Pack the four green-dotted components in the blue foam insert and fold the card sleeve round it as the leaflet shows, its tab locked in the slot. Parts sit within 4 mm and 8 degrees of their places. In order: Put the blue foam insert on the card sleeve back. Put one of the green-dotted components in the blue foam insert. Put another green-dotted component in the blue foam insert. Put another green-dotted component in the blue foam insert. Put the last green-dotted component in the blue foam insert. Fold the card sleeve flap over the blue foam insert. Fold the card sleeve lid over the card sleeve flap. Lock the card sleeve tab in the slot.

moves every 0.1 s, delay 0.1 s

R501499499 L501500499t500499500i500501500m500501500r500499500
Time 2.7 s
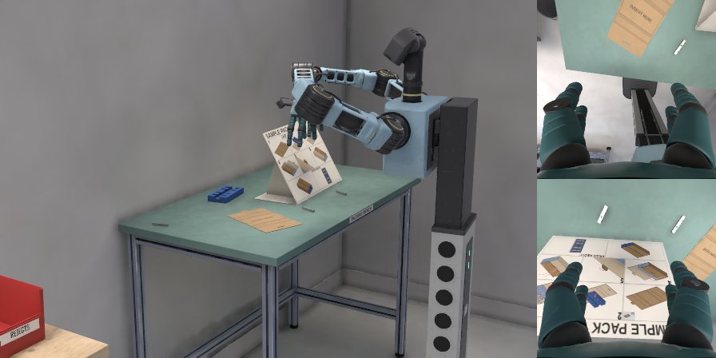C515 R545638977500600500457500409112t519434631i519566631m481566631r481434631e619595994 L532625872500600500542500591111t519566631i519434631m481434631r481566631e538584797

R498494501 L498503501500497500500t500495500i500505500m500505500r500495500
R493486503 L493508503500492500500
R484473507 L485518508500483500500t500495500i500505500m500505500r500495500
R475459511 L477528512500473500500t500497501i500505501m500505501r500495501
R473456512 L470536516500466500500t500489502i500517503m500517503r500483503
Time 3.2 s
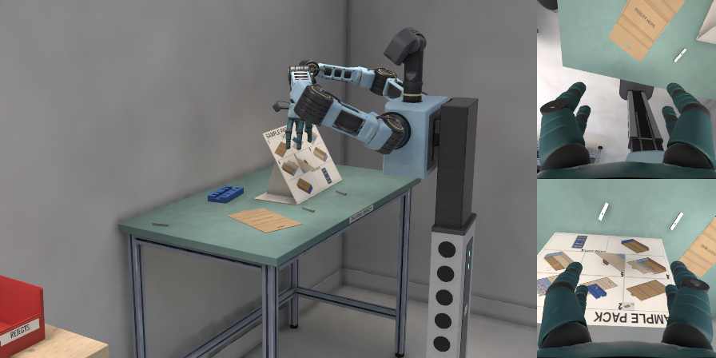C515 R542632979500600500458500409112t519434631i519566631m481566631r481434631e617593992 L528629874501600500530500595105t519560631i519439631m481439631r481561631e537585798

R477462510 L467540518501462501500t500495501i500507502m500507502r500493502
R486475506 L466542518501461501500t500490501i500515502m500515502r500485502e489508521
L466542518501461502500t500505499i500492498m500492498r500508498e490507523
L466541518500461502500t500506498
L466541519500461502500
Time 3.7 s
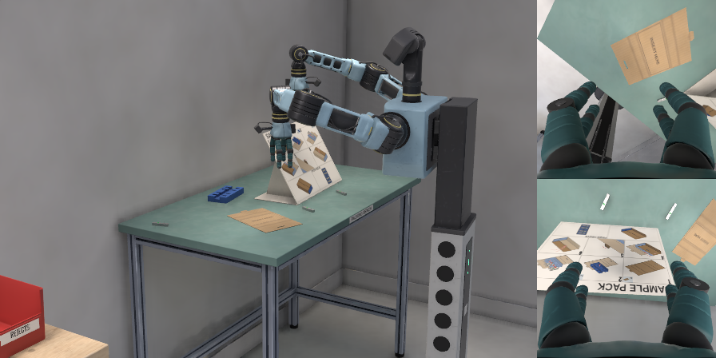C515 R534619982501600500458500409112t519434631i519566631m481566631r481434631e607588984 L513647882501600500474501596088t519554633i519449633m481449633r481551633e532588807

L466541519501460501500t500503499
L465542519501460501500i500498499m500498499r500502499
L465542519501460501500
L465542519501461502500
L466541519501461502500
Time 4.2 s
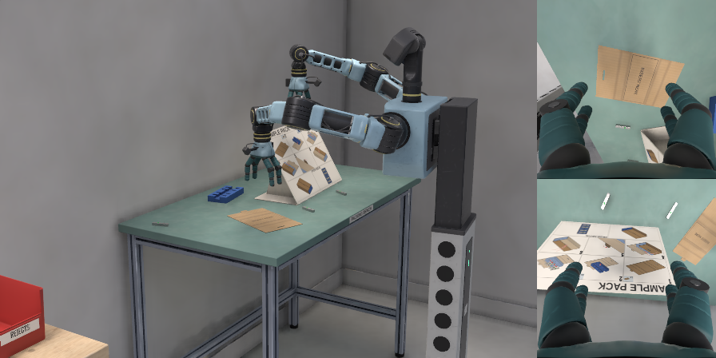C515 R534619983500600500458500409112t519434631i519566631m481566631r481434631e607588984 L497665890502600500423502564101t519559631i519441631m481441631r481559631e527594820

L467540518500462502500
L472535516500467502500
L479526512501474502500
L487516507501484502500
L494507503501492501500
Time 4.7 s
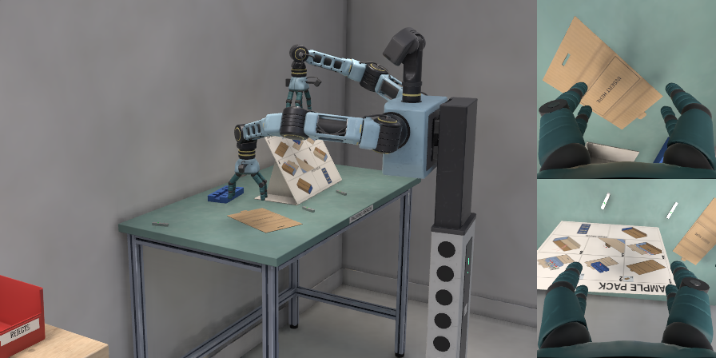C515 R534619983500600500458500409112t519434631i519566631m481566631r481434631e607588984 L485680897501600499403501523102t519559631i519441631m481441631r481559631e526605835

hold
hold
hold
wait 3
R502499498 L502499498
hold
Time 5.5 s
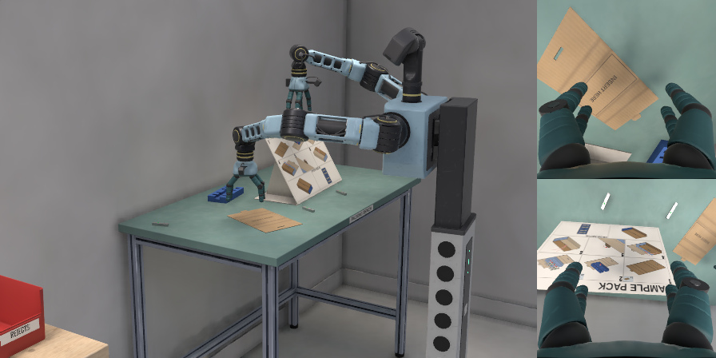C515 R534619983500600500458500409112t519434631i519566631m481566631r481434631e607588984 L483682898500600500401500516102t519559631i519441631m481441631r481559631e526606837

hold
R501499499
hold
hold
B503499498
B510497493
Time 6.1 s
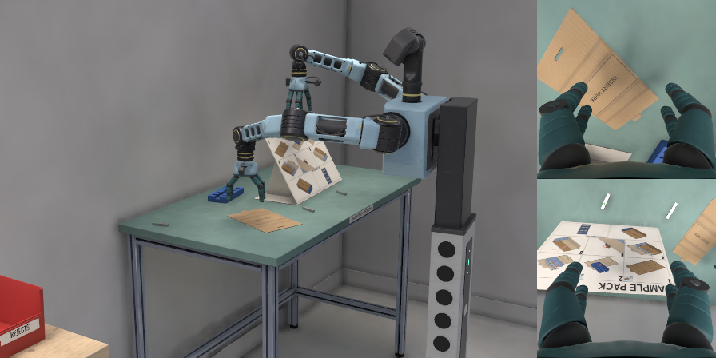C515 R534619983500600500458500409112t519434631i519566631m481566631r481434631e607588984 L484682898500600500401500516102t519559631i519441631m481441631r481559631e526606837

B519494486
B527491479
B535489473
B542486469
B546485466
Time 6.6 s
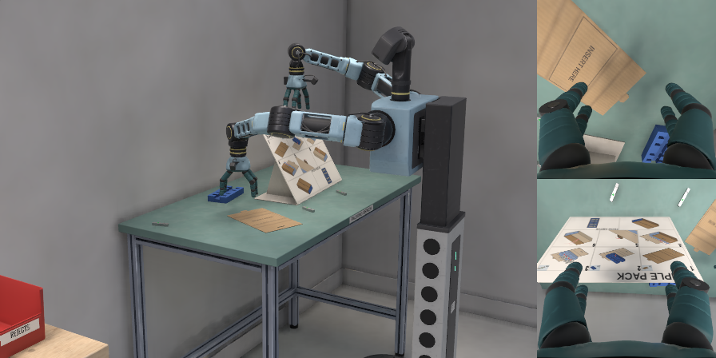C515 R532619999500600500451500413112t519434631i519566631m481566631r481434631e605588994 L475682918500600500403500523102t519559631i519441631m481441631r481559631e516607852

B547484465
B547484464
B545485466
B541486469
B535488473
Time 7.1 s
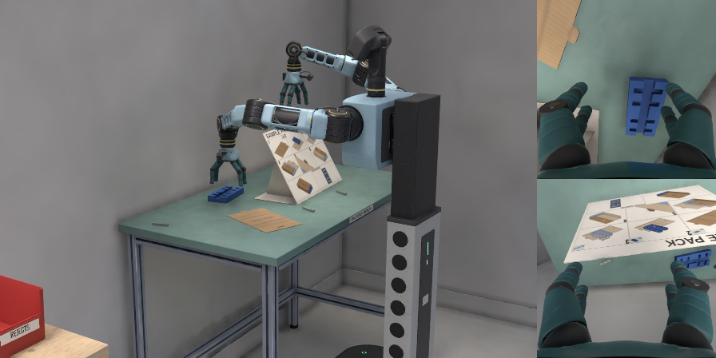C515 R531619999500600500440500420112t519434631i519566631m481566631r481434631e603587999 L465682958500600500407500536102t519559631i519441631m481441631r481559631e496606886

B528491478
B520494485
B510497493
hold
hold
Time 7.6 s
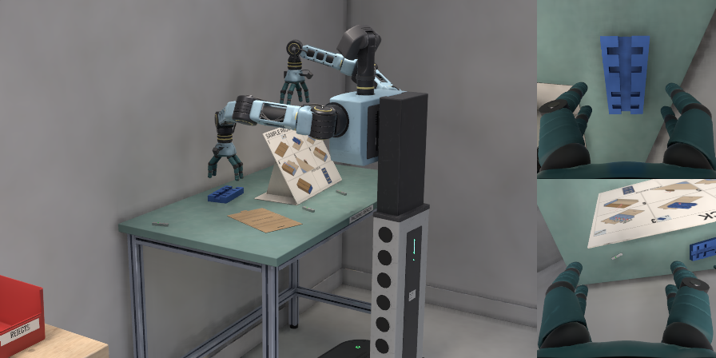C515 R532619999500600500436500424112t519434631i519566631m481566631r481434631e604587999 L462682976500600500409500541102t519559631i519441631m481441631r481559631e487606905

hold
hold
hold
hold
hold
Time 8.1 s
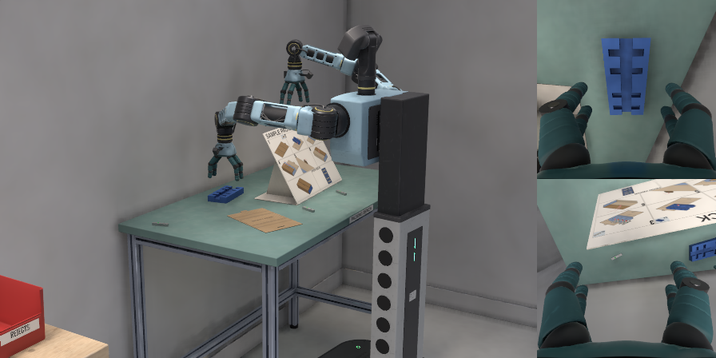C515 R532619999500600500436500423112t519434631i519566631m481566631r481434631e603588999 L462682976500600500409500541102t519559631i519441631m481441631r481559631e487606905

hold
L501505498
L501512499
L500517499
L500516499
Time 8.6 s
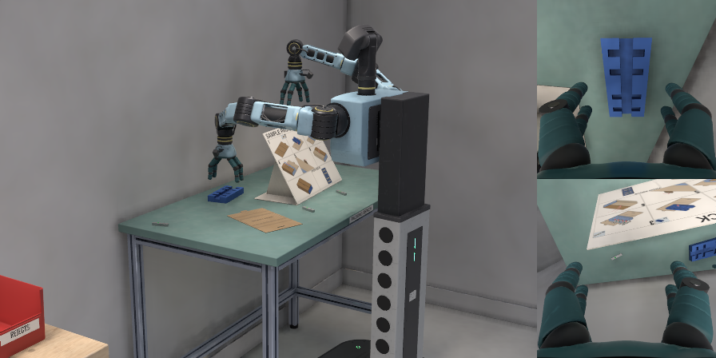C515 R532619999500600500436500423112t519434631i519566631m481566631r481434631e603588999 L462684975500600500409500541102t519559631i519441631m481441631r481559631e487607906

L501510498
L502505498
hold
L501500499
hold
hold
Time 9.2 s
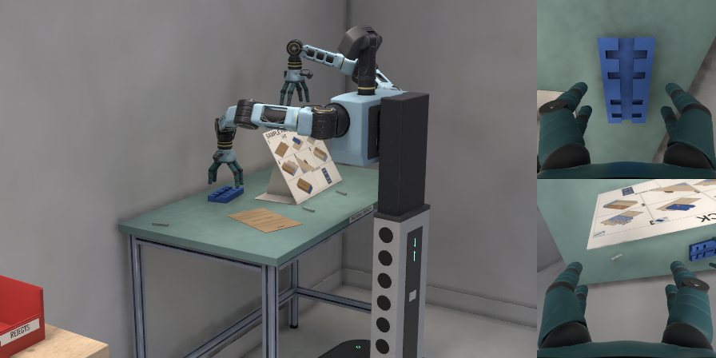C515 R532619999500600500436500423112t519434631i519566631m481566631r481434631e603588999 L462688975500600500409500541102t519559631i519441631m481441631r481559631e487610906

hold
L501505499
L501512499500499500500
L501519499
L501522499
L501521499500499501500
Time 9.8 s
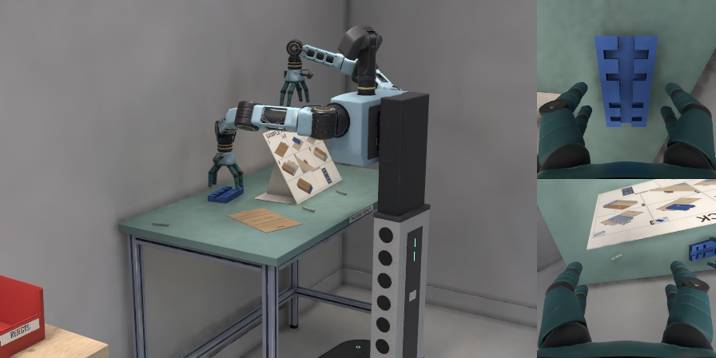C515 R532619999500600500436500423112t519434631i519566631m481566631r481434631e603588999 L462692975500600500408500540102t519559631i519441631m481441631r481559631e488612907

L501518499
L501511499
L501505499501500500500
hold
hold
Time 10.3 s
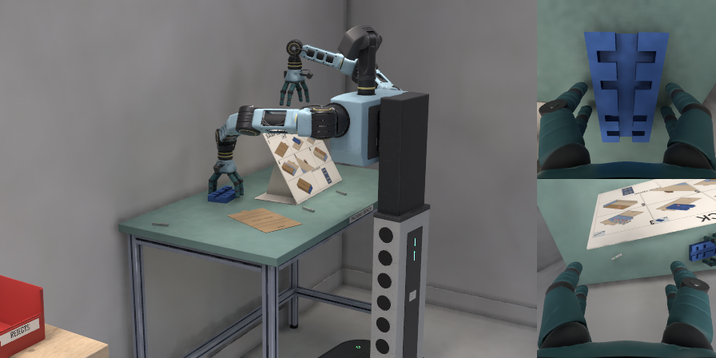C515 R532619999500600500436500423112t519434631i519566631m481566631r481434631e603588999 L462699976500600500408500539102t519559631i519441631m481441631r481559631e488616909

hold
Lt500488500i500512500m500512500r500488500
hold
Lt500488500i500512500m500512500r500488500
Lt500489500i500511500m500511500r500489500
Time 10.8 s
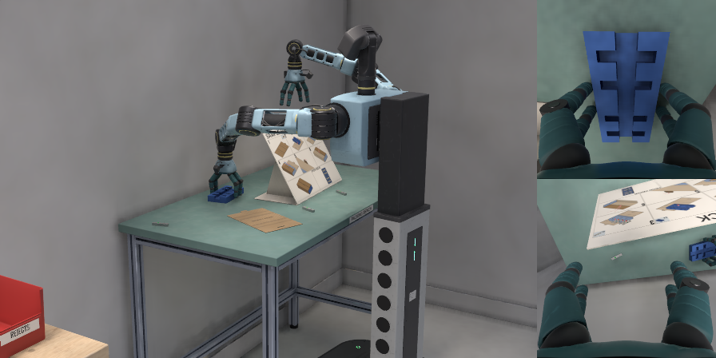C515 R532619999500600500436500423112t519434631i519566631m481566631r481434631e603588999 L462699976500600500408500539082t519549631i519450631m481450631r481550631e488616908

Lt500488500i500512500m500512500r500488500
Lt500499500i500501500m500501500r500499500
Lt500497500i500507500m500507500r500495500
Lt500498500
hold
Lm500505500
L501493498i500504500
L501484498
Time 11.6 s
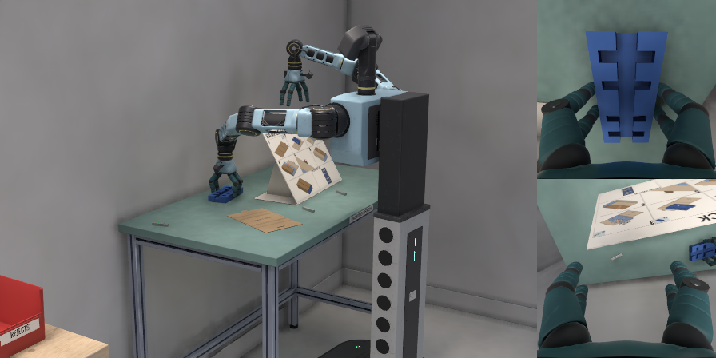C515 R532619999500600500436500423112t519434631i519566631m481566631r481434631e603588999 L462699976500600500408500539072t519544631i519456631m481456631r481544631e488616908

L497476489500505500500
L491474473500514500500
L485477456500523500500
L481481445500529500500
L478486439499532500500
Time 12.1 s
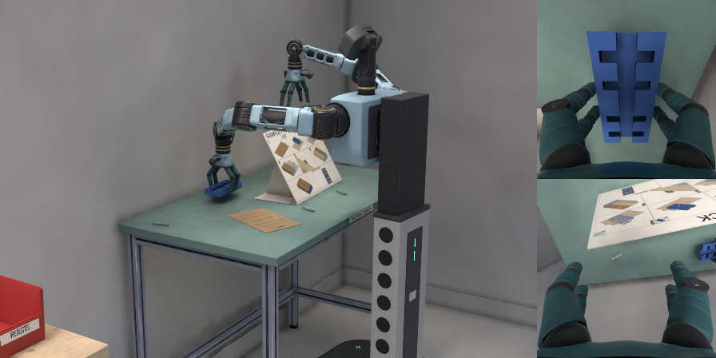C515 R532619999500600500436500423112t519434631i519566631m481566631r481434631e603588999 L460691971500600501412499548071t519544631i519456631m481456631r481544631e484610899

L478489438499534499500
L478491437499534499500
L478493438499534500500m500502500e499496452
L478495438499534500500
L478496439499533500500
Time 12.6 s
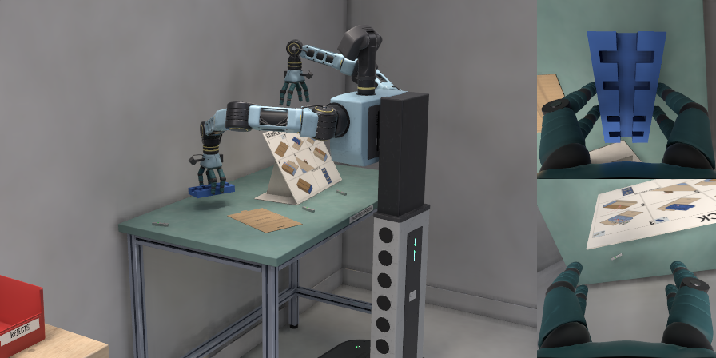C515 R532619999500600500436500423112t519434631i519566631m481566631r481434631e603588999 L450686945500600501446499584070t519543631i519457631m481457631r481543631e481606875

L481497446499529500500
L486497459499522500500
L492498474499514500500
L497499487499507500500
hold
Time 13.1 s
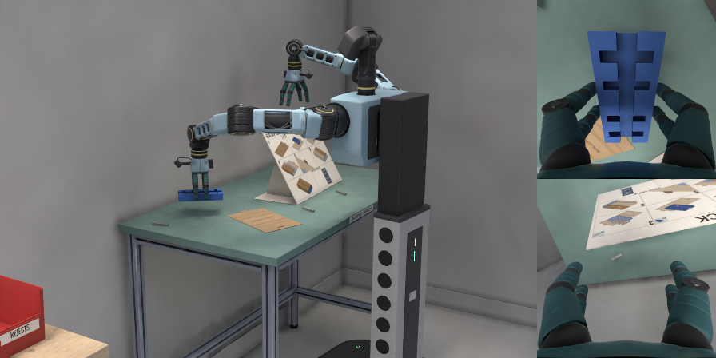C515 R532619999500600500436500423112t519434631i519566631m481566631r481434631e603588999 L441684921500600501488499599070t519543631i519457631m481457631r481543631e483607860

hold
hold
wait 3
L501499501
hold
hold
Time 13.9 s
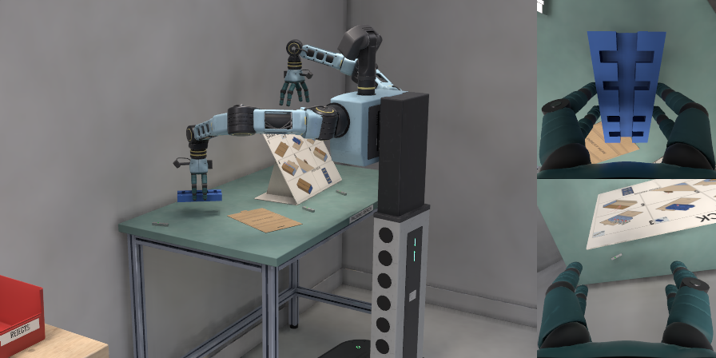C515 R532619999500600500436500423112t519434631i519566631m481566631r481434631e603588999 L441684920500600500490500600070t519543631i519457631m481457631r481543631e483607859

hold
hold
B499494506
B498484516
B497472527
B496462537
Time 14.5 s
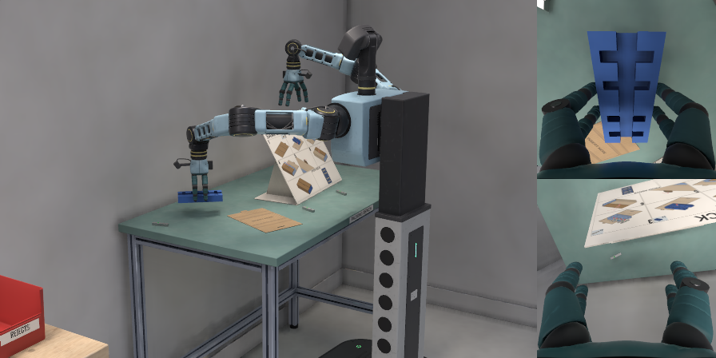C515 R531619999500600500437500423112t519434631i519566631m481566631r481434631e603588999 L441685919500600500489500599070t519543631i519457631m481457631r481543631e486607859

B496452546
L503498501 B495445553
B495440559
B495436562
B495435564
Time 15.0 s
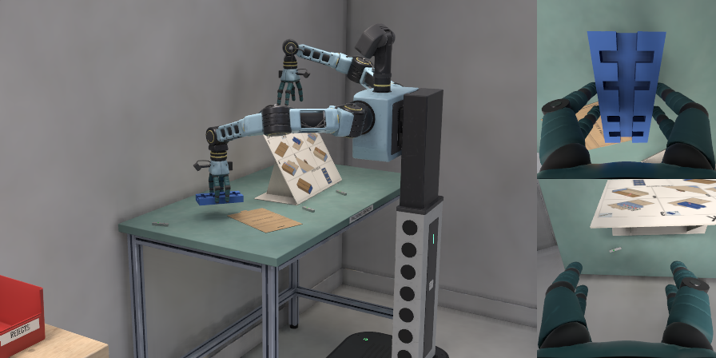C515 R527619999500600500452500412112t519434631i519566631m481566631r481434631e600588999 L462684910500600500471500596070t519543631i519457631m481457631r481543631e515607859

B495436563
B496439559
B496444554
B496452547
B496461539
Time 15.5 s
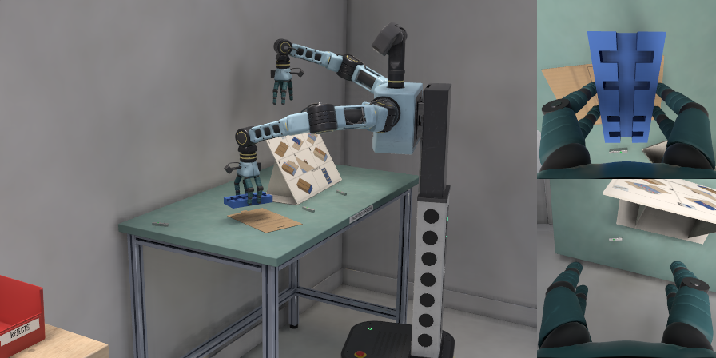C515 R519619999500600500473500404112t519434631i519566631m481566631r481434631e591588999 L488684904500600500450500586070t519543631i519457631m481457631r481543631e551607866

B497471529
B498482518
hold
hold
L500502498 B500500500
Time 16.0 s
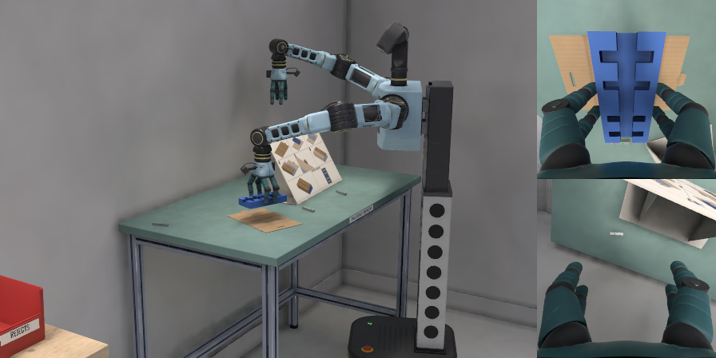C515 R516619999500600500482500402112t519434631i519566631m481566631r481434631e586588999 L499684904500600500442500581070t519543631i519457631m481457631r481543631e565607871

L501510498
L501520499
L501527499
L500528498
L500520497
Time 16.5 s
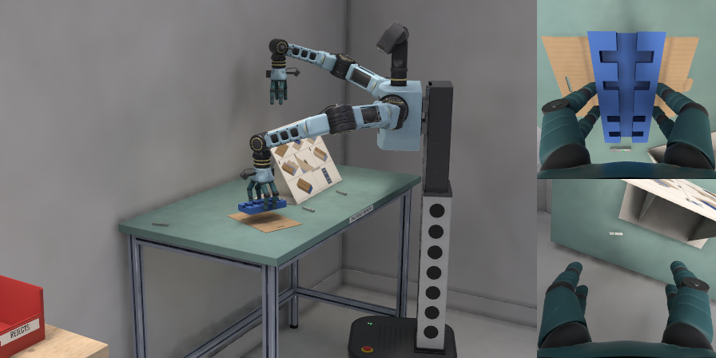C515 R516619999500600500482500402112t519434631i519566631m481566631r481434631e586588999 L498690902500600500442500581070t519543631i519457631m481457631r481543631e564609872

hold
hold
L502499501
Li500503501
hold
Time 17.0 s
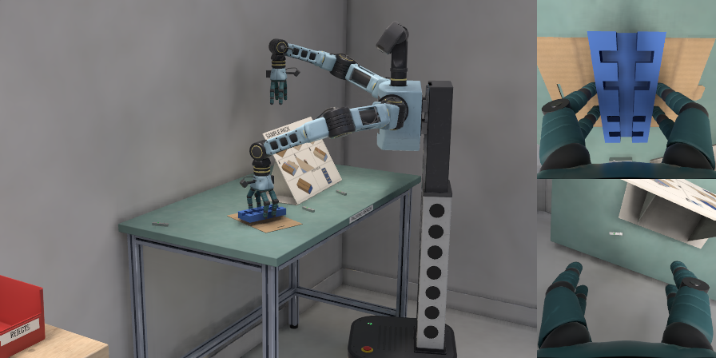C515 R515619999500600500482500402112t519434631i519566631m481566631r481434631e586588999 L498696902500600500442500581070t519543631i519457631m481457631r481543631e563611873

hold
L501502501500496500500
L502505502501493500500i500502500m500503501
L502507503
L502507502
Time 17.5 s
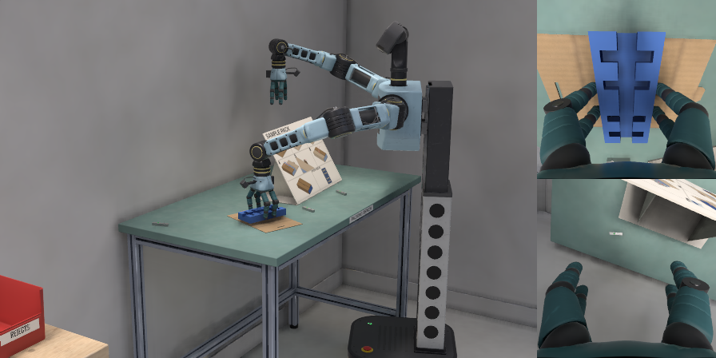C515 R515619999500600500482500402112t519434631i519566631m481566631r481434631e586588999 L498697902500600500439500579070t519543631i519457632m481457631r481543631e563611873

L502505501500505500500m500502500
L501503500499512500500
L501501500500519500500
L501501500500524501500
L501501500500526501500
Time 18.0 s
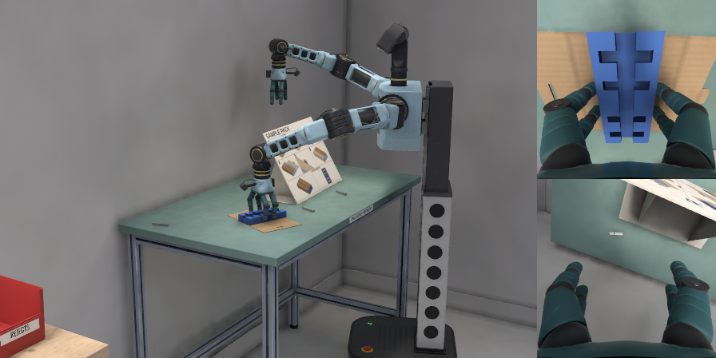C515 R516619999500600500482500402112t519434631i519566631m481566631r481434631e586588999 L498699902500600500446500584070t519543631i519457632m481457632r481543631e562612874

L501500500500527500500
L502500500500527500500
L502500500500527500500i500503500
L502500500500527500500e497500502
L501500500500527500500
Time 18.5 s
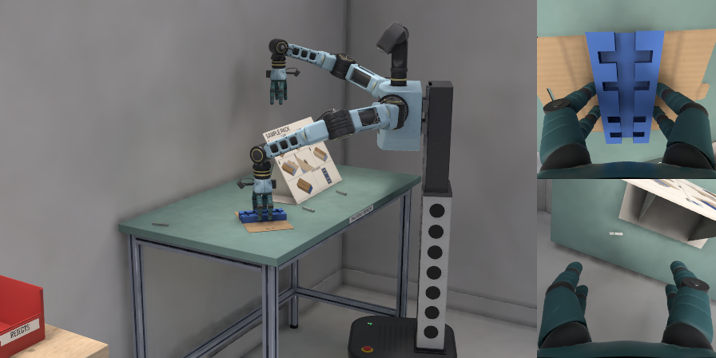C515 R516619999500600500482500402112t519434631i519566631m481566631r481434631e586588999 L498699902500600500484500599070t519543631i519457632m481458631r481543631e563613873

L501500500500527500500
L501500500500527500500
L501500500500527500500
L501500500500527501500
L501500500500527501500
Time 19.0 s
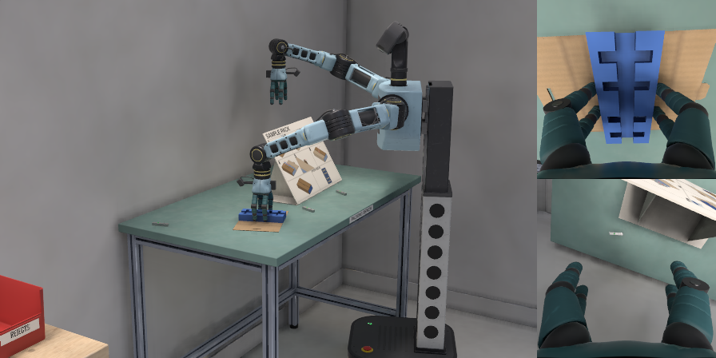C515 R516619999500600500482500402112t519434631i519566631m481566631r481434631e586588999 L498699902500600500525500597069t519543631i519457631m481458631r481543631e563613873

L501500500500526500500i500502500
L501500500500524500500
L501500500500520500500
L501500500500513500500
hold
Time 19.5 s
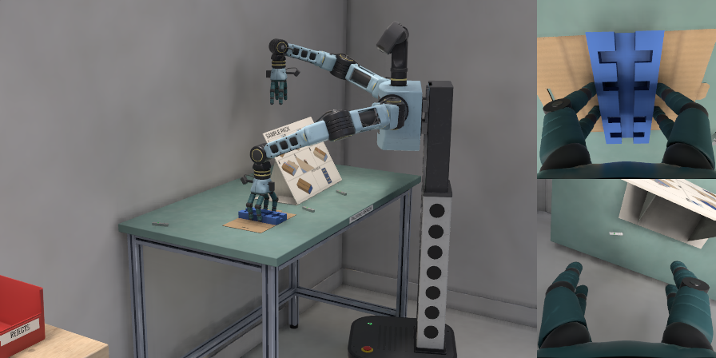C515 R516619999500600500482500402112t519434631i519566631m481566631r481434631e586588999 L498699902500600500557500582069t519543631i519457631m481458631r481543631e563614873

hold
hold
L501496500
L501493500
L500492499500499500500
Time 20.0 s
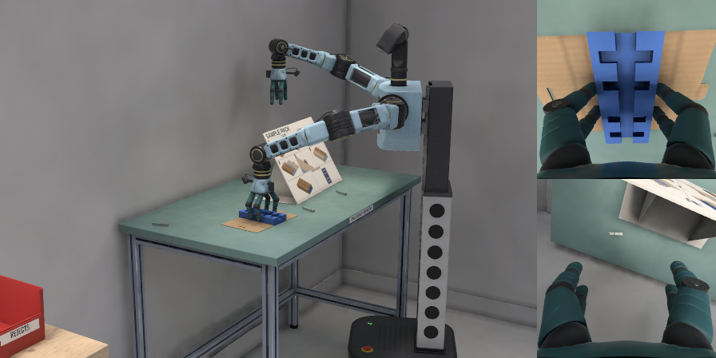C515 R515619999500600500482500402112t519434631i519566631m481566631r481434631e586588999 L498698902500600500564499577069t519543631i519457631m481458631r481543631e563614873

L498494498500498500500e497496502
Le496497504
L499501499
L501504500
L501506500
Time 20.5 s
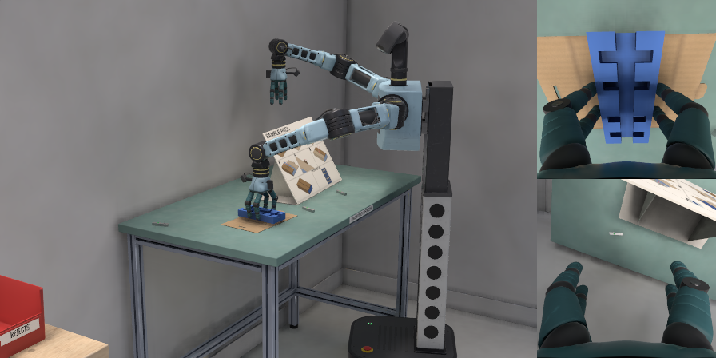C515 R515619999500600500482500402112t519434631i519566631m481566631r481434631e586587999 L497697901500600501562499578069t519543631i519457631m481458631r481543631e563612873

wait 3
L502500501m500501500r500498500
Li500501500r500499500
Lt500501500i500499500m500499500r500501500
Lt500504500i500497500m500497500r500504500
Lt500506500i500495500m500495500r500506500
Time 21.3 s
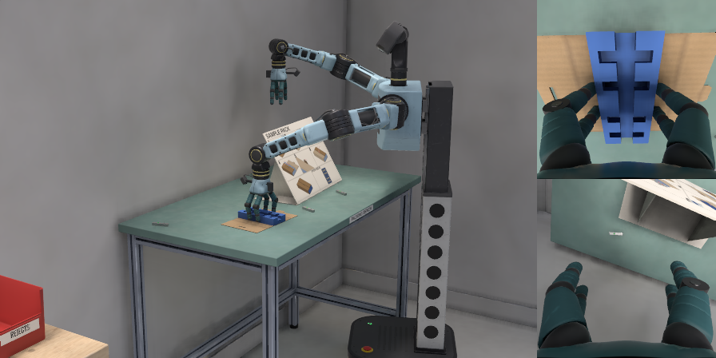C515 R516619999500600500482500402112t519434631i519566631m481566631r481434631e586587999 L497699902500600500562499578070t519543631i519456631m481457631r481543631e562613874

L501499500t500509500i500491500m500491500r500509500
Li500493500r500507500
Lr500504500
L501498500
L501490500500499501500
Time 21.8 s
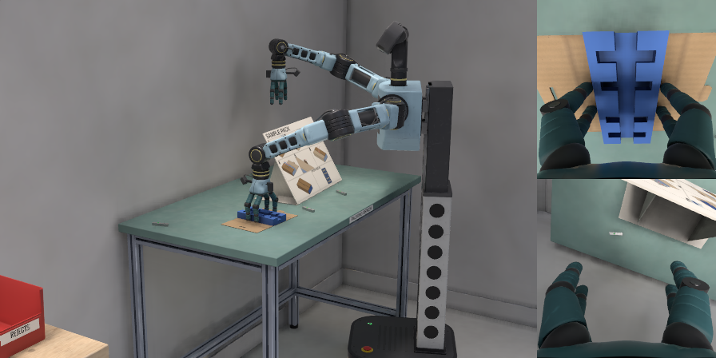C515 R515619999500600500482500402112t519434631i519566631m481566631r481434631e586587999 L497699901500600500562499578088t519552631i519448632m481448631r481552631e562613874

L501481500
L501475500500499500500
L501474500
L502482500
hold
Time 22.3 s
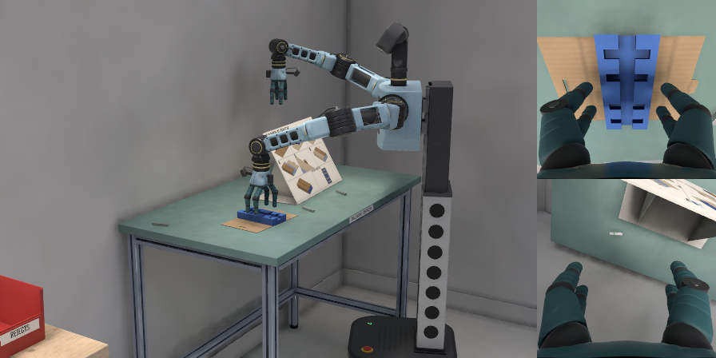C515 R516619999500600500482500402112t519434631i519566631m481566631r481434631e586587999 L497692901500600501561500579088t519553631i519448632m481448631r481552631e564611872

hold
L501499501
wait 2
Lt500502500i500498500m500498500r500503500
Lt500506500i500493500m500493500r500507500
Lt500511500i500489500m500489500r500511500
Lt500511500i500488500m500488500r500511500
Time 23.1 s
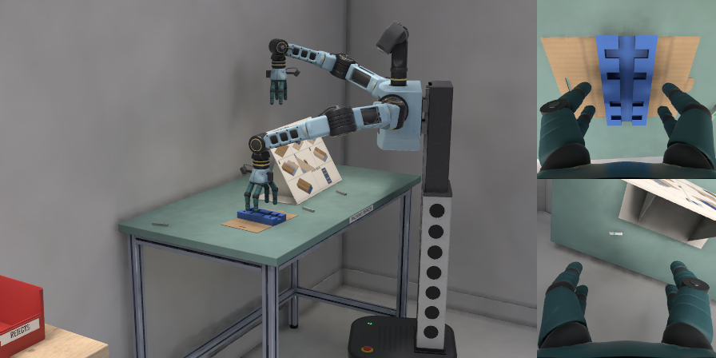C515 R516619999500600500482500402112t519434631i519566631m481566631r481434631e586587999 L497689901500600501561499579092t519555631i519446632m481446632r481554631e564610872

Lr500508500
hold
Lt500501500
hold
L503499501t500494500i500506500m500506500r500494500
L510498506500501500500t500488500i500512500m500512500r500488500
L520496512500503500500t500489500
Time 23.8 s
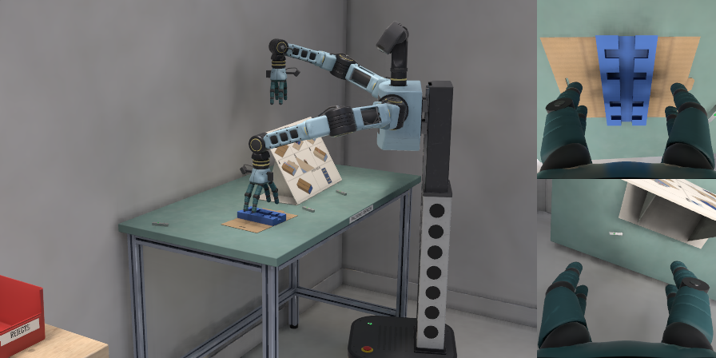C515 R515619999500600500482500402112t519434631i519566631m481566631r481434631e586587999 L498689901500600501561499579111t519565631i519435632m481435632r481565631e564610872

L537493523500505500500t500489499i500510499m500510499r500489499
L551492531500507500500t500489499i500510499m500510499r500490499
L562497538500509500500t500489496i500510499m500510499r500489498
L566505540500510500500t500487488i500511493m500511493r500488491e514500489
L566515541500510499500t500483482i500513487m500513487r500485485e507502494
